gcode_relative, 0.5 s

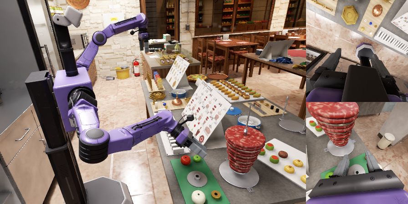R 499 -548 154, 53 -64 -55, -59 -75 31, 50. L 577 318 457, 0 0 -100, 0 -100 0, 94. Base. Camera 85 -1065 693, 33 85 -42, 92 -39 -6

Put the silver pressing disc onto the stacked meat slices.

T1 G91 G1 X-20.2 Y-2.2 Z-54.2 A13.4 B-6.0 C-6.4 S50.1
